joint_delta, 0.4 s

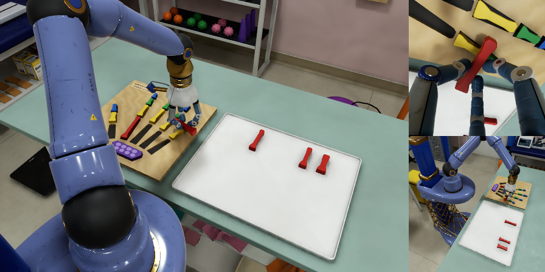R joints -51 46 -49 104 45 51 -5, 506 123 63, 0 0 -100, 97 -24 0, 18, tips 0 -17 147, 14 9 146, -14 9 146. Torso joints 500. Base. Camera -113 -287 741, 62 34 -71, 48 -88 -1

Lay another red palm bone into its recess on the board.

R342538409525578540987485t500505498i498496499m500498499 T499 B500500500
